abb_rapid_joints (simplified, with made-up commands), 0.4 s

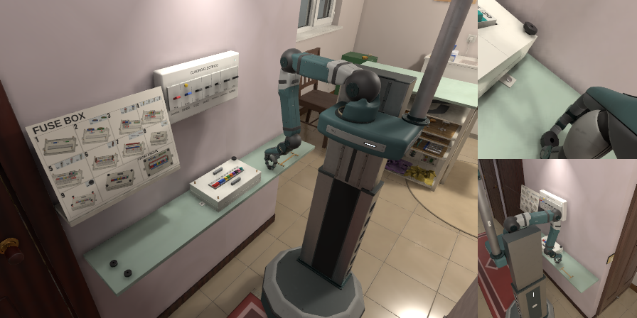R joints 103 83 115 -56 -2, -24 -382 25, -1 -2 -100, -20 -98 2, 9, tips 15 29 124, 16 62 125, 7 44 65. Torso joints 888. Base. Camera 1069 339 936, -63 -54 -56, -66 75 3
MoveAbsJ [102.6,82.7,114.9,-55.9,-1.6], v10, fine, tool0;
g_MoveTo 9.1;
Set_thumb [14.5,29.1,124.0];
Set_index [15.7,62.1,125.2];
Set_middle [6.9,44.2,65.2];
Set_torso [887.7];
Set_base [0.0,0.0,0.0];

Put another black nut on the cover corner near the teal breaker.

MoveAbsJ [102.6,80.5,117.0,-55.9,-1.5], v40, fine, tool0;
g_MoveTo 0.0;
Set_thumb [17.0,44.4,119.6];
Set_index [18.1,47.7,120.3];
Set_middle [6.9,44.2,62.7];
Set_base [-0.1,0.0,0.0];
